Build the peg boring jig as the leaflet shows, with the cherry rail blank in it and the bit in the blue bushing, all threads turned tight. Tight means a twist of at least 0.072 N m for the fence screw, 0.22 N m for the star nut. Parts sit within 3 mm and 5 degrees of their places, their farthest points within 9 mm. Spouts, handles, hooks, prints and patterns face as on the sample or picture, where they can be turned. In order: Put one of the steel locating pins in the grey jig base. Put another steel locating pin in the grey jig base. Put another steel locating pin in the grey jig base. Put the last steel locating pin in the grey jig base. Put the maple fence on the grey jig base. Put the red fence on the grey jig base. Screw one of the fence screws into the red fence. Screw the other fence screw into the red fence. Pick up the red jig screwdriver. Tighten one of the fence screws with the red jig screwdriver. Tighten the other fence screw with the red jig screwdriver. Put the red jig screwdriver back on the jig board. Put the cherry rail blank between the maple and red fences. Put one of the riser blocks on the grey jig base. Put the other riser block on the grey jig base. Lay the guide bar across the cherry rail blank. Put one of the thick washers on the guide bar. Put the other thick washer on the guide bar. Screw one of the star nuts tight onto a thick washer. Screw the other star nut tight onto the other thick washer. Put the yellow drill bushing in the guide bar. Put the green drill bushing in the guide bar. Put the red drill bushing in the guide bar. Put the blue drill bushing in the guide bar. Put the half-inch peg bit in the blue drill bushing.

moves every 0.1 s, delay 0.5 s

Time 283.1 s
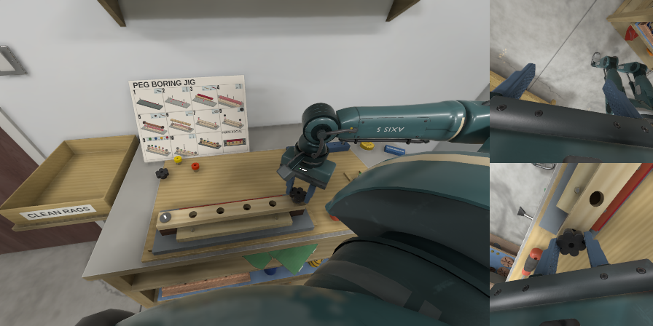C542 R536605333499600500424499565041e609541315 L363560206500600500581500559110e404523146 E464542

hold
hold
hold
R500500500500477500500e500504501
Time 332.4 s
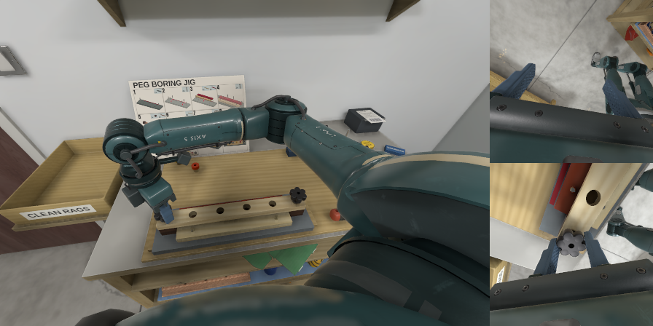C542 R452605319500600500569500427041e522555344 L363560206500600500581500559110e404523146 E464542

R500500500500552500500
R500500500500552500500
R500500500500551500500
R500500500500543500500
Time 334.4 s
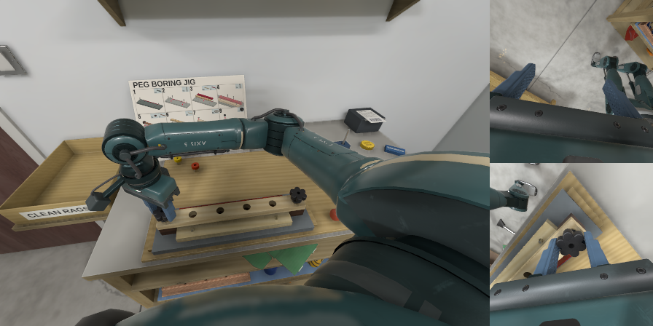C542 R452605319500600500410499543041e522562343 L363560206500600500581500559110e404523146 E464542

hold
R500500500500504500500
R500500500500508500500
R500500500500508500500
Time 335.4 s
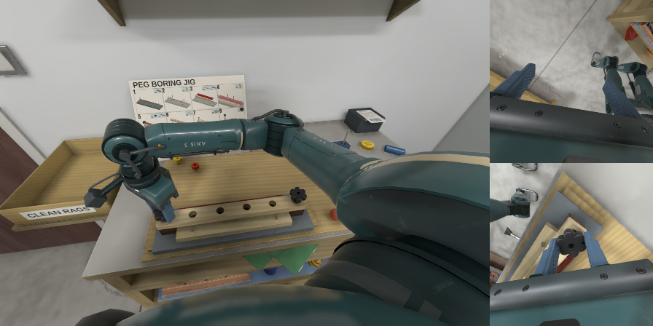C542 R452605319500600500414500551040e522563343 L363560206500600500581500559110e404523146 E464542

R500498500500500500500
R500489501500498500500
R500479503501494500500e497482503
R497477514502489499500e499473505
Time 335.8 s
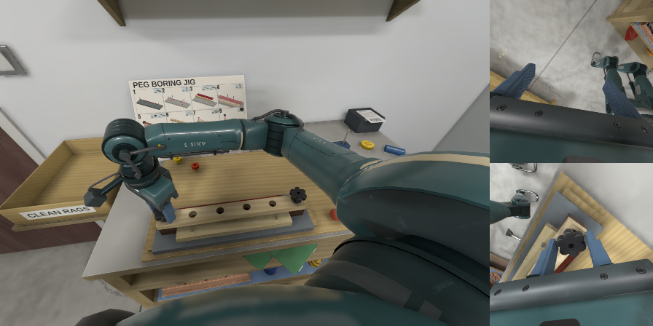C542 R452605319500600500415499553051e522563343 L363560206500600500581500559110e404523146 E464542

R495482527502486498491e500476504
R493492538502484499500
R492503543503483499500
R492510545503483499500
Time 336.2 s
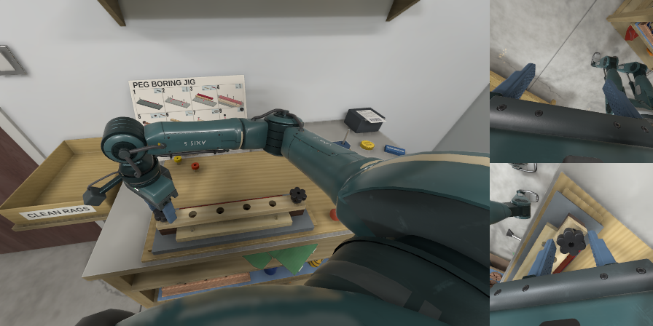C542 R452603319500600500415500552053e522562343 L363560206500600500581500559110e404523146 E464542

R491512545503482499500
R491513545504482500500
R491513544504483500500
R491514544504483500500
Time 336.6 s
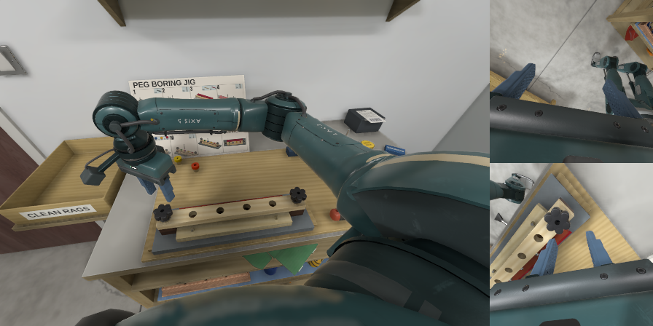C542 R450596329501600503406500535044e522553344 L363560206500600500581500559110e404523146 E464542

R491514545503483501500
R491514545503482501500
R491514544503482501500
R490514544504483501500
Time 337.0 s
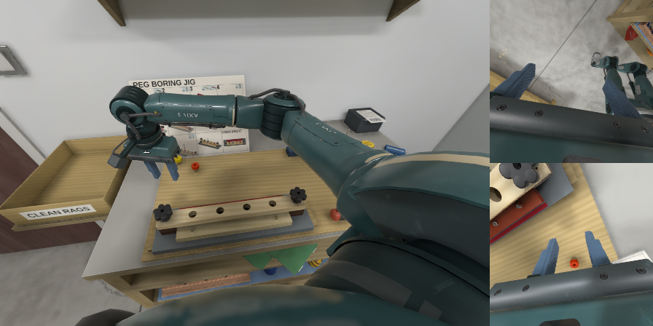C542 R446600348501600508401500510044e521553344 L363560206500600500581500559110e404523146 E464542

R490513543504484501500
R491512536503486501500
R493510526502489501500
R496506514
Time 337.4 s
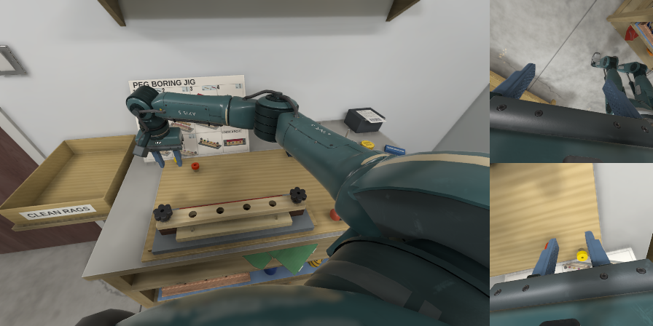C542 R442605367498599512401499486044e516553342 L363560206500600500581500559110e404523146 E464542

R498502505501498501500
hold
hold
R501507500
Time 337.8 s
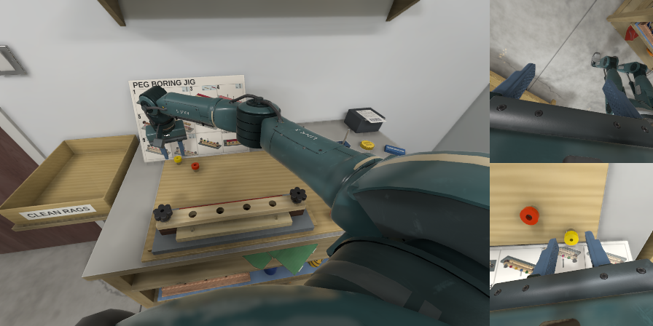C542 R439611384494599515407500463044e507554337 L363560206500600500581500559110e404523146 E464542

R501514500500501499500
R501516500
R500514499
R500509499
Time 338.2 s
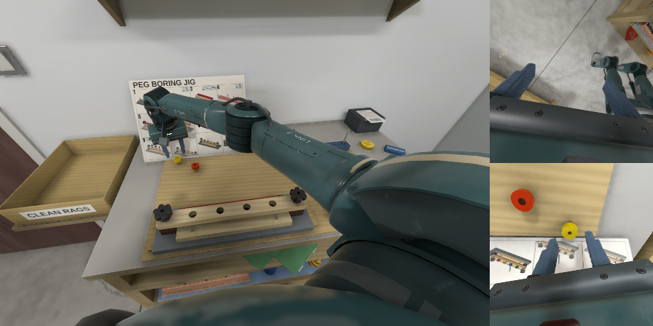C542 R437612388492598516409499458044e503554335 L363560206500600500581500559110e404523146 E464542

hold
hold
R500499500500500500460
R500499500500500500460
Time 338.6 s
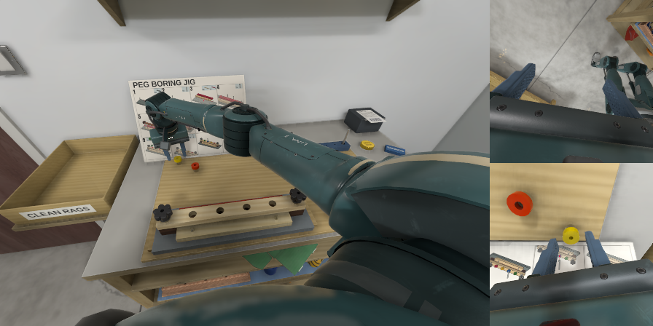C542 R438616388493598516409500459044e501556334 L363560206500600500581500559110e404523146 E464542

R500500500500500500460
R500500500500500500466
hold
hold
hold
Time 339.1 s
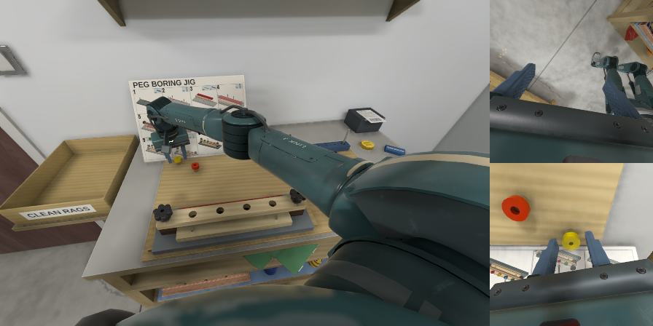C542 R438619388493598516409500459044e501557333 L363560206500600500581500559110e404523146 E464542

hold
R503489497500493500500
R506478493500485500500
R514474487500479500500
R520477480499476500500
R526477476499474500500
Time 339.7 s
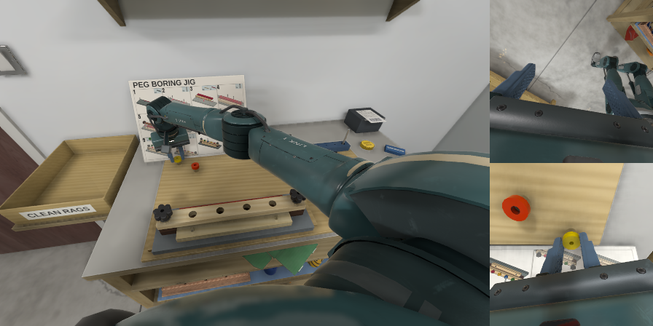C542 R438619388493598516409500459027e501557334 L363560206500600500581500559110e404523146 E464542

R529476472499471500500
R531476470500469500500
R532478469499468500500
R533482468499468499500
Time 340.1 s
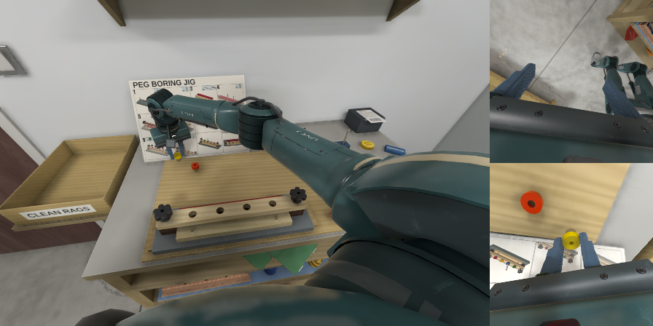C542 R441612385490598515418500443027e512555340 L363560206500600500581500559110e404523146 E464542

R534487467499469499500
R535493466499469499500
R536498466499468500500
R537501466499468500500
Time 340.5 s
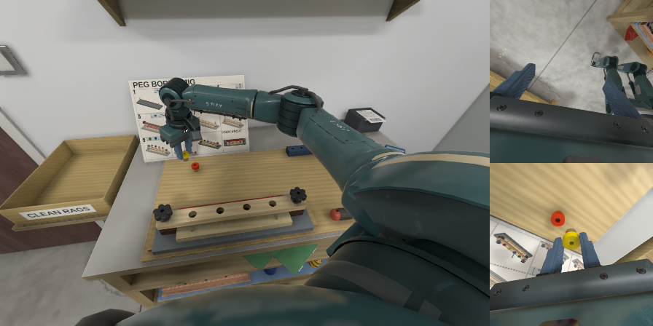C542 R452602374485598511447501415027e533552347 L363560206501600500581500559110e404523146 E464542

R537502465499468499500
R537501465499469499500
R537501465499469500500
R538502465499468500500
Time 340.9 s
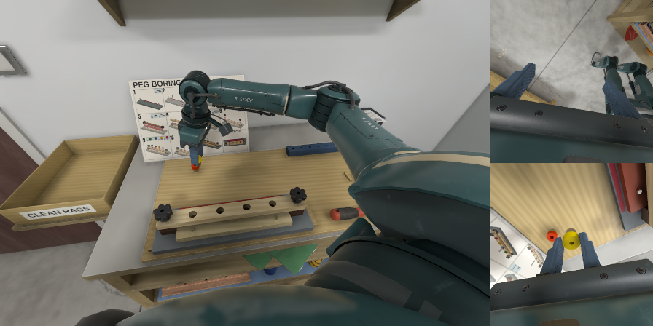C542 R467596360483598503490501400027e550551348 L363560206501600500581500559110e404523146 E464542

R538502465499468499500
R534502469499472499500
R527501475499477500500
R518501484499485500500
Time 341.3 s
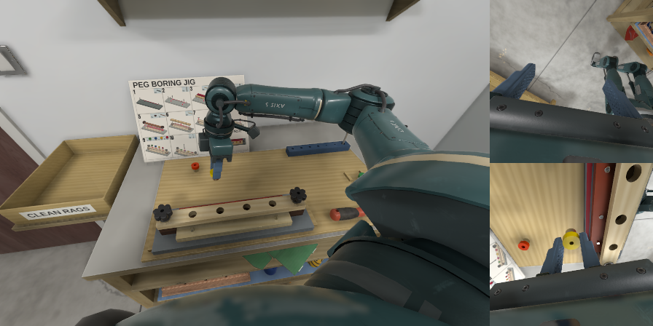C542 R482597345484599495536501407027e566551345 L363560206501600500581500559110e404523146 E464542

R508501493500493500500
hold
hold
R499506500
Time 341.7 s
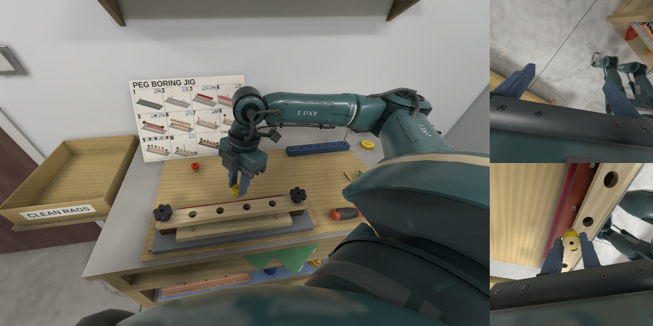C542 R498598331488599489572501431027e579551340 L363560206500600500581500559110e404523146 E464542

R500511499
R500512500
R500509500
R500507500500500499500
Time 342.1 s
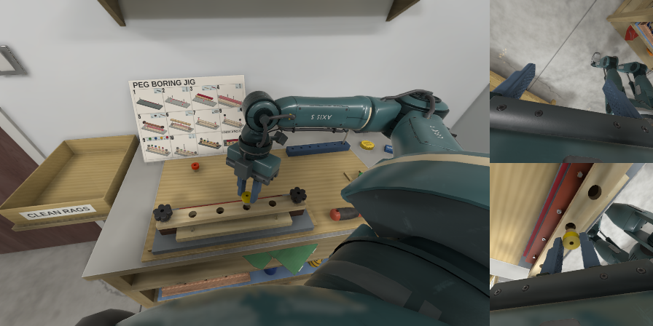C542 R503598327489599487581501442027e583550338 L363560206500600500581500559110e404523146 E464542

R500506500499501499500
R500506501499510500500e501497499
R500506501500521500500
R500506501500526500500
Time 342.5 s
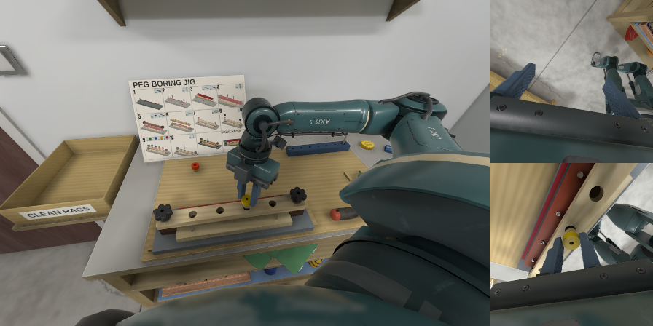C542 R503602327489599487581501441027e583552338 L363560206500600500581500559110e404523146 E464542

R500505501500525500500
R500504501500516499500
hold
hold
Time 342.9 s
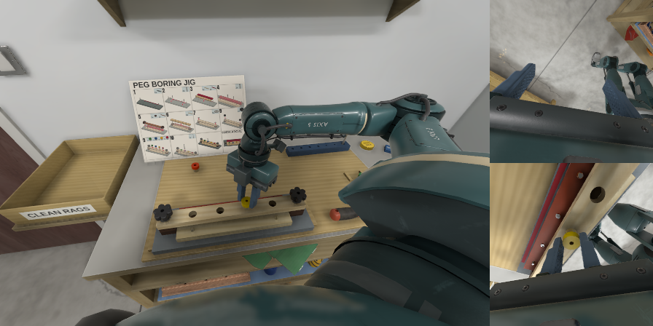C542 R502604327489599487578500437027e583551338 L363560206500600500581500559110e404523147 E464542

R500503501500501500500
hold
R500504501e500497500 Le501494499
R500506501
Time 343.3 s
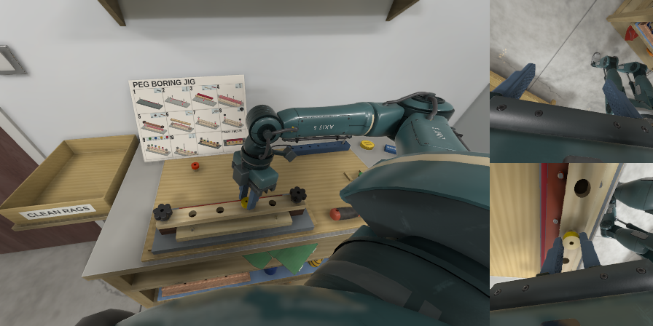C542 R502604327486599491555500416027e585551337 L363560206500600500581500559110e404523147 E464542

R501510500
R501512500
R501511500
R501509500
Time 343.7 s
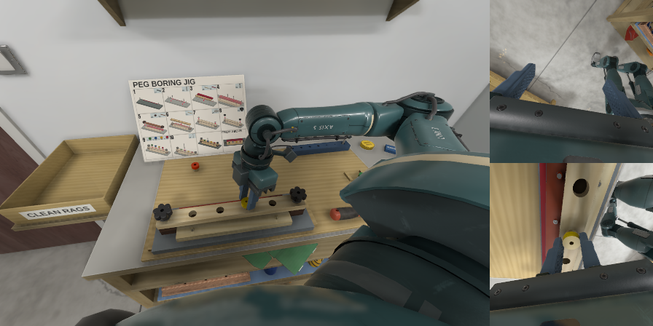C542 R502604327486599490553500415027e585551337 L363560206500600500581500559110e404523147 E464542

hold
R501506500
hold
R501505500
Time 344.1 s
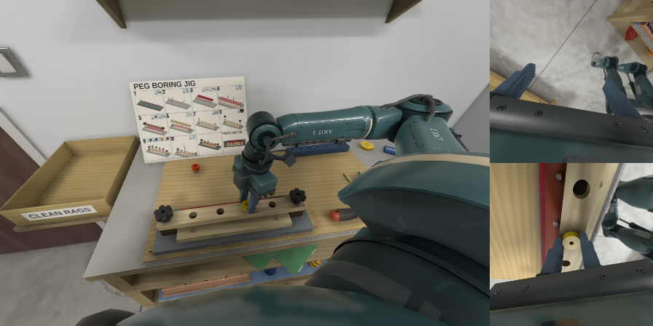C542 R502608327486599491553500415027e585552337 L363562206500600500581500559110e405523146 E464542

R500503500
R500500500500500500510
R500500500500500500509
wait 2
R500498500
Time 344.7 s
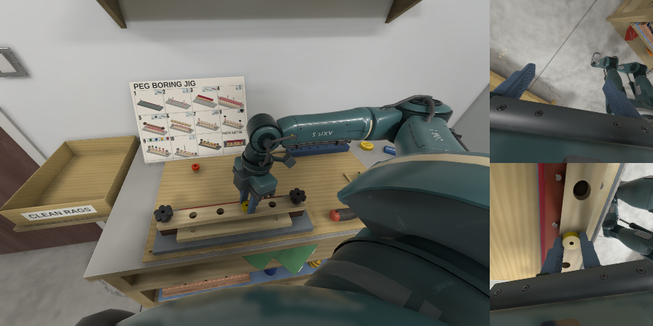C542 R503608327485599491553500415027e586552337 L363561206500600500581500559110e405523146 E464542

R503488501500500499500
R509477504501499499508
R524476510501499499500
R539480515501499498500
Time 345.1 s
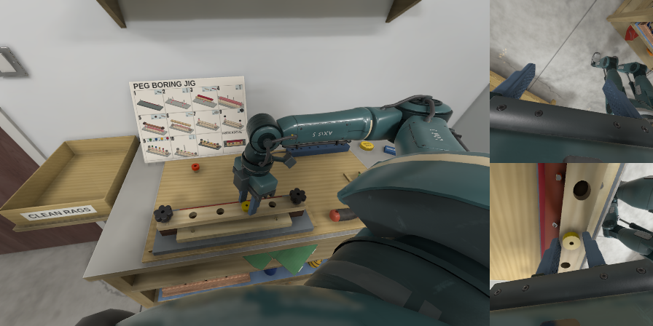C542 R503608327485599491553500415036e586552337 L363561206500600500581500559110e405523146 E464542

R548484518501498498500
R550487518501498498500
R550490519501498498500
R550494519501498497500
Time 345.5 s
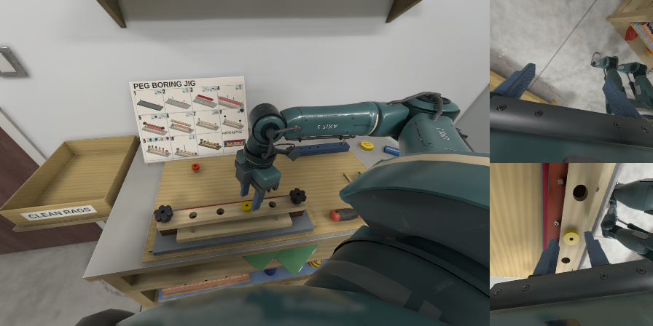C542 R505602328486599492554500416044e587551336 L363561206501600500581500559110e405523146 E464542

R550499520501498497500
R549504519502498498500
R549510519502499498500e517495469
R549514519502499498500e513496472
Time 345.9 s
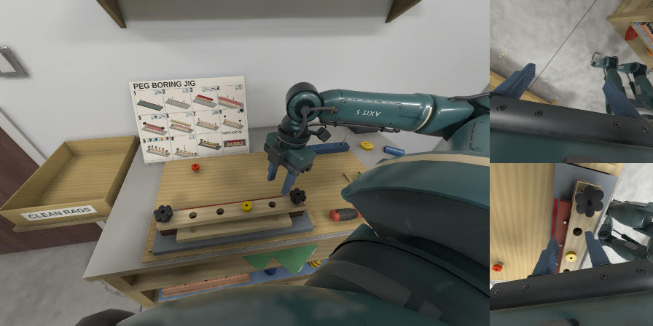C542 R525596336489599493556500417044e602545323 L363561206500600500581500559110e405523146 E464542

R548516519501498498500e511497476
R548516519501498497500
R548515519502498497500
R548516518
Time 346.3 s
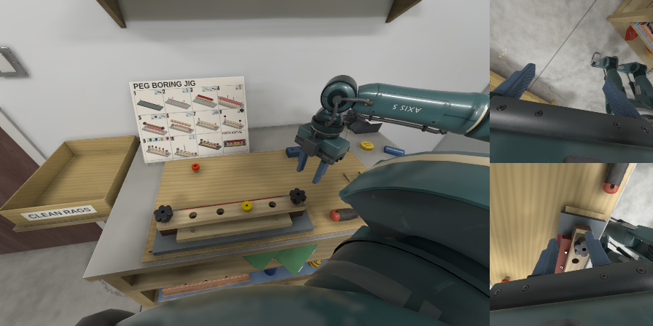C542 R546596344491599495558501419044e613541308 L363561206500600500581500559110e405523146 E464542

R548516518502499498500
R548515519502498498500e502500494
R548515519502498498500e501503498
R546515518502498498500e500502501
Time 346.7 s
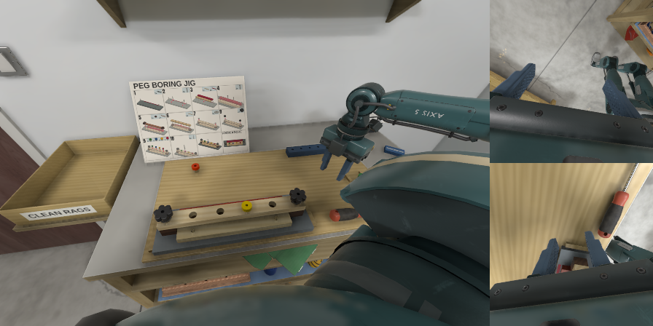C542 R566602352495600496560500420044e618539298 L363561206500600500581500559110e405523146 E464542

R537513514e499502504
R526511510501499498500
R514506506
hold
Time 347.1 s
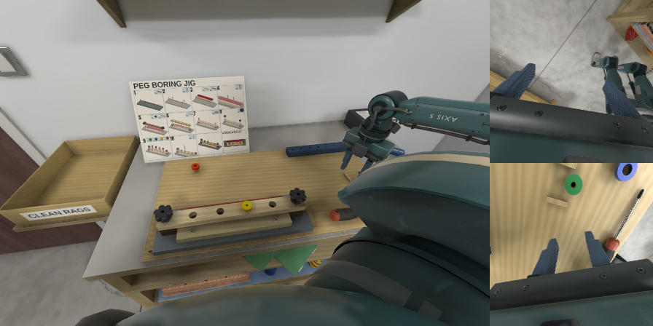C542 R587609360497600499562501421044e619538294 L363561206500600500581500559110e405523146 E464542

hold
hold
hold
R499507500
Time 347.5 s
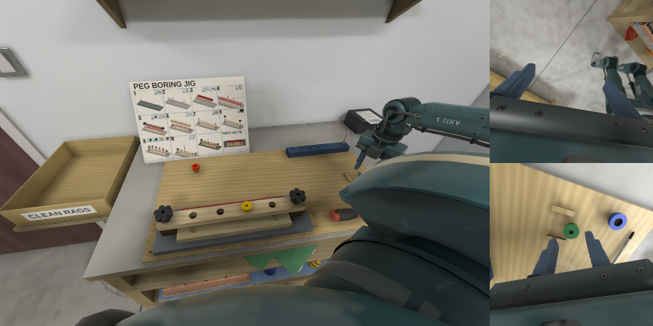C542 R601615366499600500563501422044e619539295 L363561206500600500581500559110e405523146 E464542

R499514500
R499517500
R500515500
R500509500
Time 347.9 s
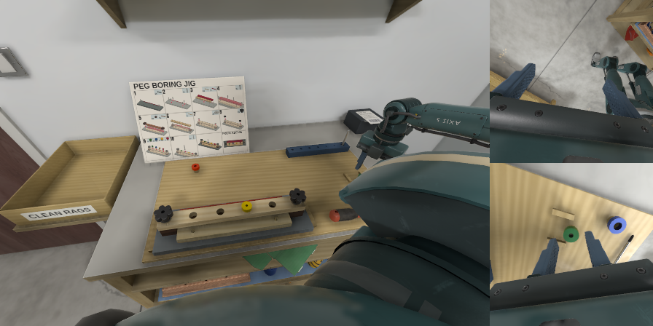C542 R601615366499600501563501422044e619539295 L363561206500600500581500559110e405523146 E464542

R500503500
hold
R500500500500500500460
R500500500500500500460
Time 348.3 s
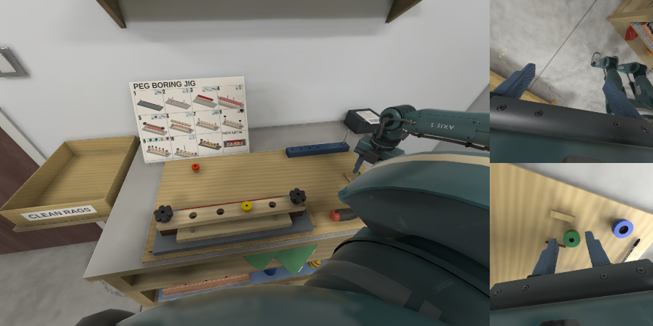C542 R601620366499600501563501422044e618539297 L363561206500600500581500559110e405523146 E464542

R500500500500500500460
hold
hold
hold
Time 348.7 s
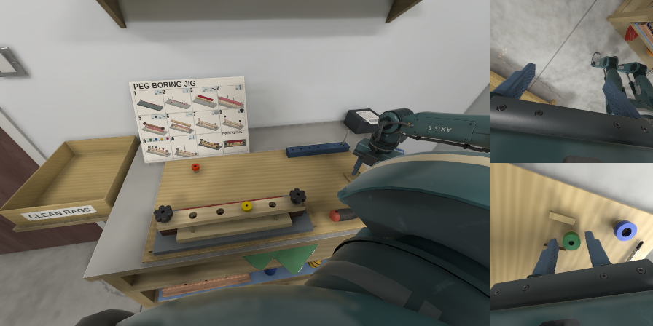C542 R601622366499600501563501422044e618539298 L363561206500600500581500559110e405523146 E464542

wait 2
R497488499
R491476497500499500500
R476471492500498500500
R462474487500497500500e502501494
R454478485500497500500
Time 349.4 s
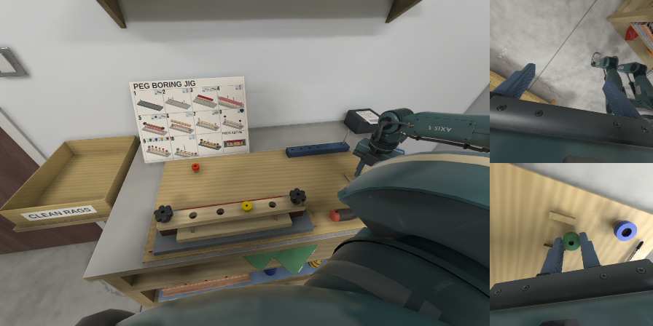C542 R601622366499600501563501422026e618539298 L363561206500600500581500559110e405523146 E464542

R452480485500497500500
R452481484499497500500
R452481484499497501500
R451481484500497501500
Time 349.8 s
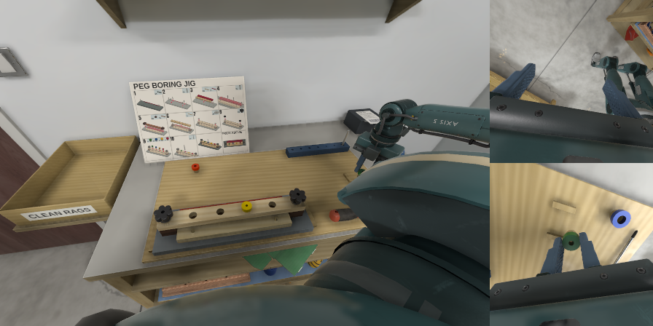C542 R596614364499600501564501423026e618538295 L363561206500600500581500559110e405523146 E464542

R451481484
R451482484500498500500
R452482485499497500500
R451485484499497500500
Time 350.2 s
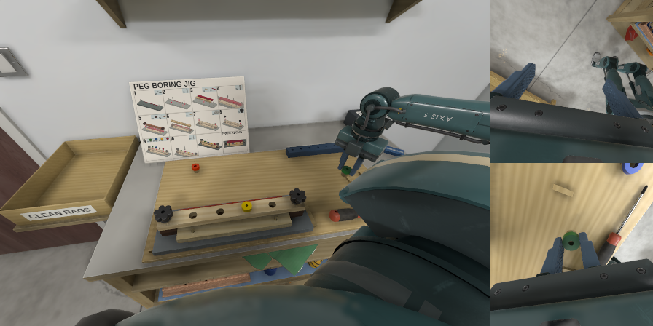C542 R577605358500600501568501426026e618538296 L363561206500600500581500559110e405523146 E464542

R450489484500497501500
R449495484500497501500
R449500483500497500500
R448505483500497500500
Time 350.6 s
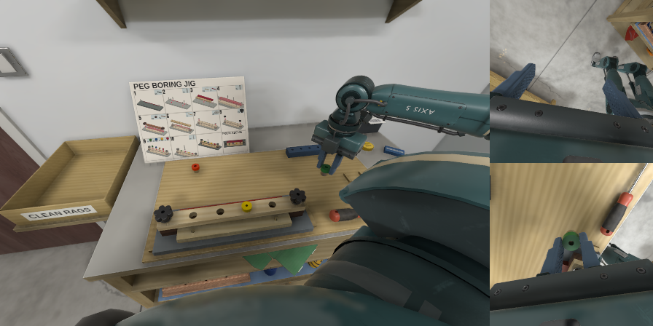C542 R556597351500600501570501429026e615540304 L363561206500600500581500559110e405523146 E464542

R448506483e458510539
R449506484500498501500e453507535
R449506484500497501500e451508531
R449507483500497501500e448508528
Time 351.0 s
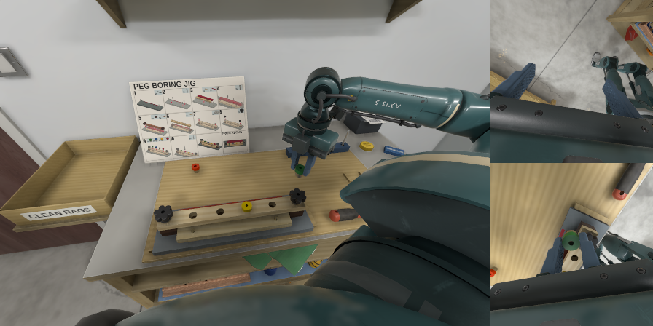C542 R535592344500600501573501432026e606544319 L363561206500600500581500559110e405523146 E464542

R449507483500497500500e445508524 Le500502500
R449506484500497500500
R449506483
R449507483500498501500
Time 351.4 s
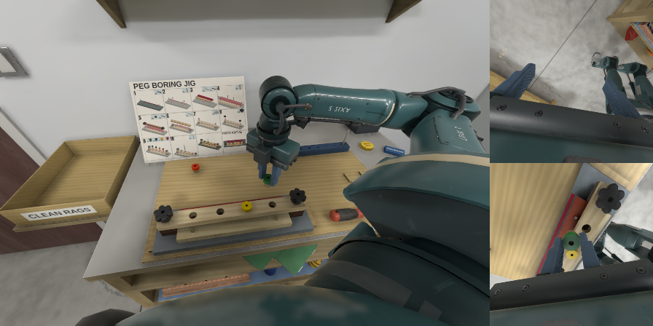C542 R514594336500600501576500435026e588548335 L363561206500600500581500559110e405523146 E464542

R450506484500497501500
R459505486
R471504490500498500500
R485502495
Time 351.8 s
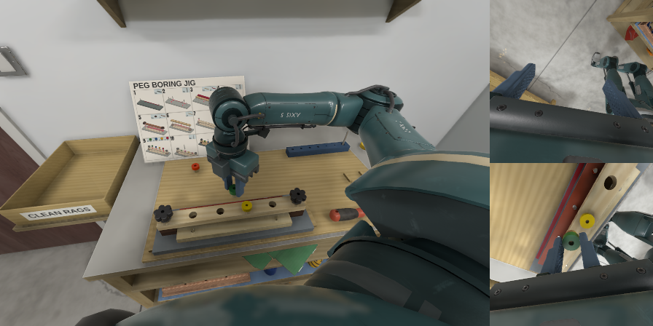C542 R492596330500600501578500438026e564551346 L363561206500600500581500559110e405523146 E464542

R495500499
R500499500500500501500
hold
R500501500
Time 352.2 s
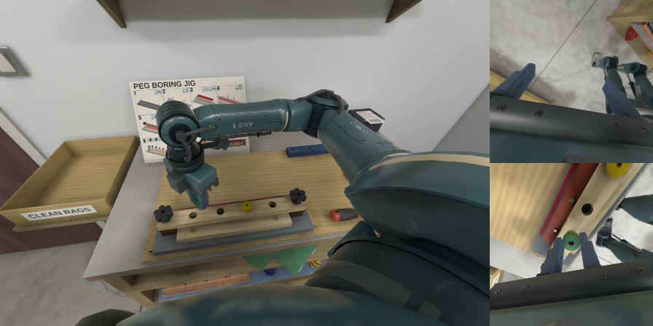C542 R472599323500600501580500441026e542554348 L363561206500600500581500559110e405523146 E464542

R500506500
R500511500
R500512500
R500510500
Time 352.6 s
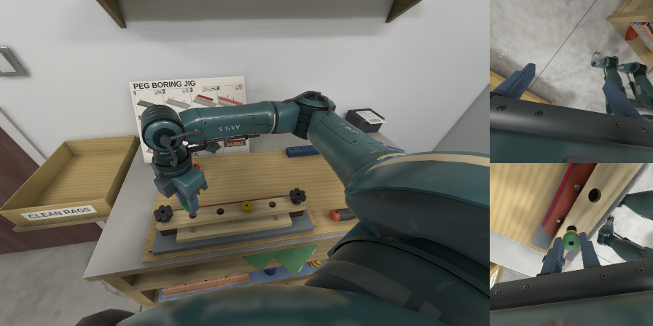C542 R468600321500600501581500441026e538555347 L363561206500600500581500559110e405523146 E464542

R501508500
R501506500500502500500
R501505500500510500500
R501506500500520499500
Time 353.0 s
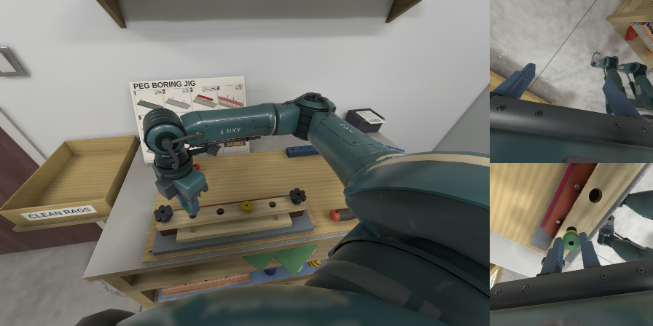C542 R468602321500600501581501441026e538556347 L363561206500600500581500559110e405523146 E464542

R501506500500526499500
R501506500500525499500
R501505500500516500500
hold
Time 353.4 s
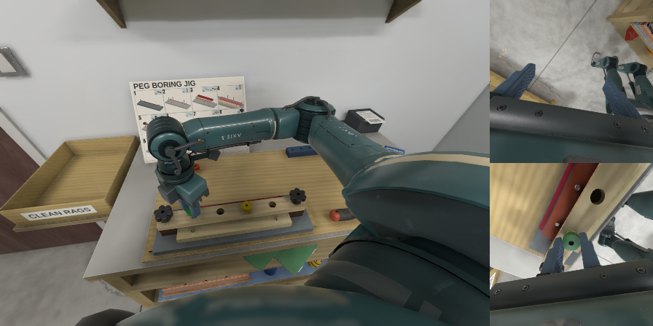C542 R468605322500600501580501441026e538557347 L363561206500600500581500559110e405523146 E464542

hold
R501508500
R501511500499501499500
R501513500
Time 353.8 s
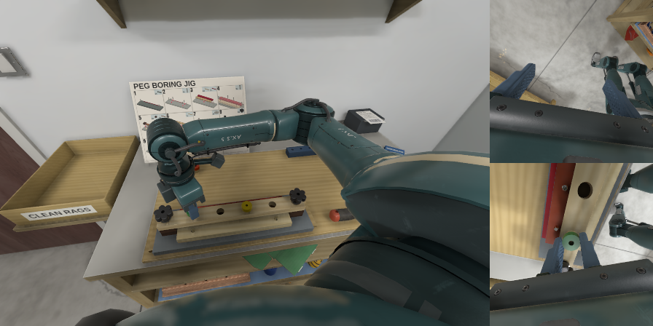C542 R468606322500600501558501419026e538559347 L363561206500600500581500559110e405523146 E464542

R501513500
hold
R501507500
hold
